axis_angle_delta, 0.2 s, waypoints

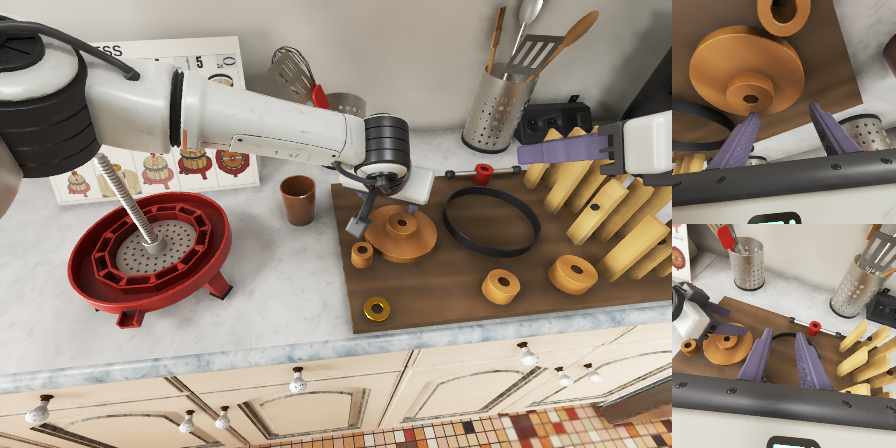R 516 -274 217, 74 27 -61, 34 -94 0, 34. L 594 -98 53, 55 -20 -81, 34 94 0, 75. Base. Head 1 46. Camera 150 1 456, 69 1 -72, 1 -100 0

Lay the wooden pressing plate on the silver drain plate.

right position: 0.1 0.0 0.0; rotation: -0.66 -0.62 0.43 0.3
left position: -0.5 -0.2 2.5; rotation: -0.38 0.91 0.18 0.4
base: 0.0 0.0 0.0
head: -0.8 -1.1
